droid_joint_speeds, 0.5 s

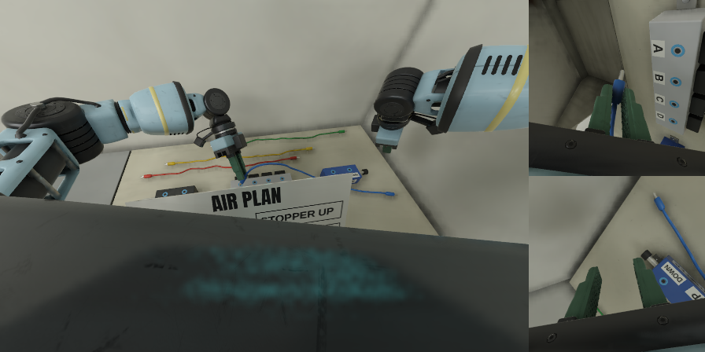R joints 120 41 -123 103 74 -85 -3, 507 -327 200, 25 -47 -85, -85 31 -42, 39. L joints 90 32 -95 84 128 -85 -51, 389 103 139, -58 -39 -71, 81 -24 -53, 13. Torso joints 511. Base. Head 6 55. Camera 93 7 574, 56 6 -82, 10 -100 0

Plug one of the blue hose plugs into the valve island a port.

[-0.08, 0.02, -0.04, -0.15, 0.27, -0.03, -0.67, 0.64, -0.23, 0.19, 0.18, 0.00, 0.02, 0.30, -0.74, 1.00, 0.000, 0.000, 0.000, 0.000, 0.00, 0.00]
